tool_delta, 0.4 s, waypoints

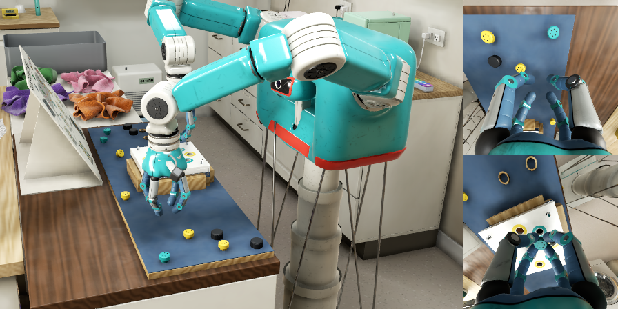R -115 545 1424, 1 100 1, 69 0 -72, 15, tips 0 -14 122, 14 0 122, 0 15 122, -15 0 122. L -116 560 1071, 0 100 1, -42 1 -91, 30, tips 0 22 123, 21 0 123, 0 -22 123, -22 0 123. Base. Camera 656, 1 39 92, 100 -3 0

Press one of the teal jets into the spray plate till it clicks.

R500500500500500500485t500511494i484500492m500483491r516500491 L535563514500500500501t500500500i500500500m500500500r500500500 B500500500
